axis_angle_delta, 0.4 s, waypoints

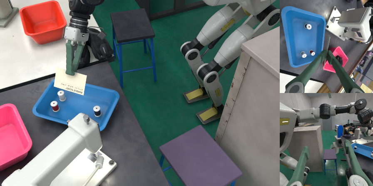R 536 -157 336, -18 98 -7, 98 18 9, 124. L 887 270 230, 43 45 -79, 54 57 62, 0. Camera 932 1088 1023, -23 -60 -77, -92 38 -2

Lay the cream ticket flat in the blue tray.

right position: 0.0 0.0 0.0
left position: 0.8 -0.9 0.1; rotation: -0.07 0.62 0.78 0.4
